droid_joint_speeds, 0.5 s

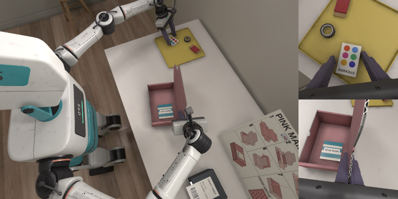R joints 104 34 -100 75 -50 65 -50, 568 -60 108, 6 61 -79, 99 -10 0, 2. L joints 94 40 -101 25 -61 76 -58, 664 459 20, 31 -26 -91, -64 -77 0, 72. Torso joints 215. Base. Camera 401 -265 863, 4 38 -93, 98 -20 -4

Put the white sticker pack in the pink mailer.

[0.00, 0.00, 0.00, 0.00, 0.00, 0.00, 0.00, 1.00, 0.00, 0.00, 0.00, 0.00, 0.00, 0.00, 0.00, 0.50, 0.000, 0.000, 0.000, 0.000]
